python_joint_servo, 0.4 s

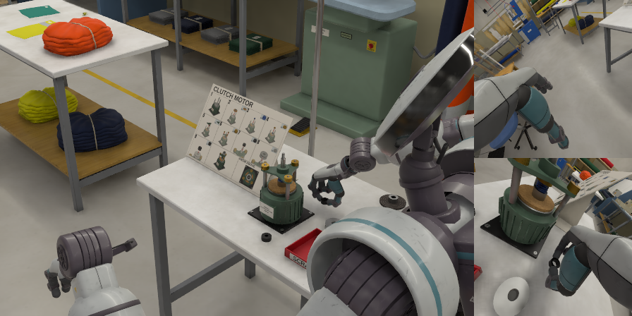R joints 95 74 -98 97 54 -34 44, 704 -510 794, -1 0 -100, 100 -1 -1, 10, tips 24 37 133, 26 78 135, 9 56 79. L joints 40 39 11 120 41 -99 11, 635 436 1001, 0 0 -100, -100 0 0, 119, tips 21 14 152, 30 -130 154, 6 -130 154. Torso joints 469. Base. Camera -319 856 1924, 63 -60 -49, -69 -73 0
right.servo_j([1.656, 1.298, -1.709, 1.687, 0.940, -0.592, 0.764])
right.gripper.move(0.010)
right.move_thumb(0.024, 0.037, 0.133)
right.move_index(0.026, 0.078, 0.135)
right.move_middle(0.009, 0.056, 0.079)
left.servo_j([0.690, 0.680, 0.197, 2.103, 0.713, -1.725, 0.192])
left.gripper.move(0.119)
left.move_thumb(0.021, 0.014, 0.152)
left.move_index(0.030, -0.130, 0.154)
left.move_middle(0.006, -0.130, 0.154)
torso.move(0.469)
base.move(0.000, 0.000, 0.000)

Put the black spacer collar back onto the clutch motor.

right.servo_j([1.702, 1.337, -1.670, 1.737, 1.010, -0.665, 0.700])
right.gripper.move(0.000)
right.move_thumb(0.025, 0.045, 0.130)
right.move_index(0.028, 0.069, 0.131)
left.servo_j([0.689, 0.681, 0.198, 2.103, 0.713, -1.724, 0.191])
